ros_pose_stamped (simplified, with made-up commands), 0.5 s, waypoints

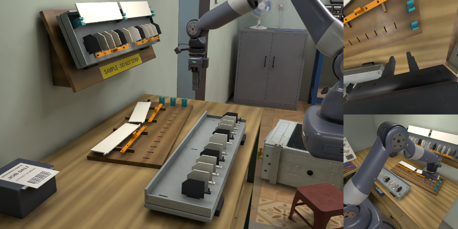R 583 -138 127, -1 0 -100, 8 -100 -1, 33. Base. Camera 265 1096 467, 30 -89 -34, -94 -33 2
pose: {position: {x: 0.5830, y: -0.1383, z: 0.1268}, orientation: {x: -0.999, y: -0.043, z: 0.007, w: 0.002}}
gripper: {position: 0.0334}
base: {forward: 0.0000, left: 0.0000, turn_left: 0.000}

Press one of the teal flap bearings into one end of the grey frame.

pose: {position: {x: 0.6470, y: -0.1970, z: 0.0766}, orientation: {x: -0.998, y: -0.056, z: 0.002, w: 0.000}}
base: {forward: -0.0004, left: 0.0002, turn_left: 0.000}
